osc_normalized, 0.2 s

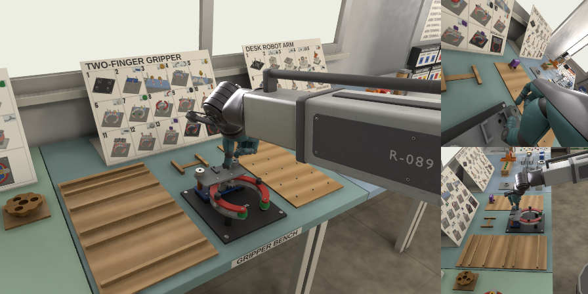R 693 -10 67, -1 0 -100, 56 -83 -1, 10, tips 18 27 104, 18 69 105, 7 34 81, -8 29 71, -18 31 63. Base. Camera 83 401 510, 75 -45 -48, -49 -87 5

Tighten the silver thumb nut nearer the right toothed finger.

[-0.004, -0.003, 0.001, -0.005, -0.002, 0.640, 0.78, 0.000, 0.000, 0.000, 0.000, 0.000, 0.000, 0.000, 0.004, 0.009, 0.002, 0.012, 0.033, -0.001, -0.001, 0.016, 0.000, 0.000, 0.000]
